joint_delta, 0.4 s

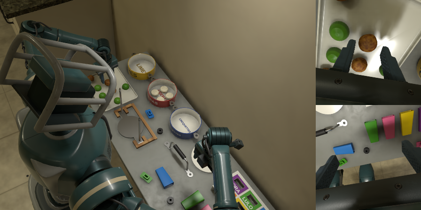R joints 97 58 -88 117 -83 96 -120, 401 -239 247, 1 0 -100, -3 -100 0, 110. L joints 93 86 -119 104 -96 64 115, 352 466 50, 0 0 -100, 99 10 0, 44. Torso joints 401. Base. Camera -15 -524 1214, 34 50 -80, 85 -52 4

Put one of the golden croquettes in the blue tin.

L493495497496498490503500
